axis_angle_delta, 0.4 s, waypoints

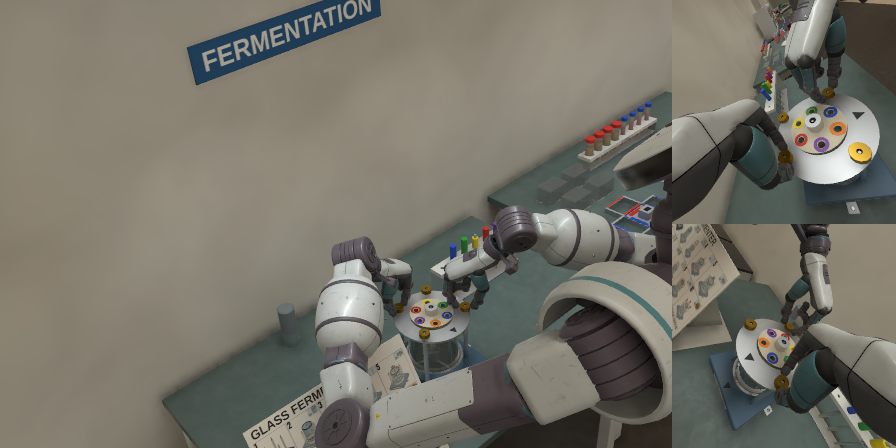R 560 -38 214, 2 -1 -100, 81 59 1, 12, tips 19 35 153, 23 81 154, 9 54 83. L 675 81 212, -1 -1 -100, -26 97 0, 12, tips 20 -36 152, 24 -82 155, 9 -55 81. Base. Camera -386 929 1378, 70 -46 -55, -61 -78 -12

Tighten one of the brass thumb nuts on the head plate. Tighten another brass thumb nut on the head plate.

right position: 0.2 0.0 0.0; rotation: 0.01 0.02 1.00 43.4; gripper: 1.5; thumb: 0.1 -0.2 -0.1; index: -0.1 0.6 0.0; middle: 0.0 0.0 0.4
left position: 0.0 0.1 -0.1; rotation: 0.00 -0.02 1.00 44.1; gripper: 1.4; thumb: 0.0 0.1 0.0; index: 0.0 -0.1 -0.1; middle: 0.0 0.0 0.0
base: 0.0 0.0 0.0
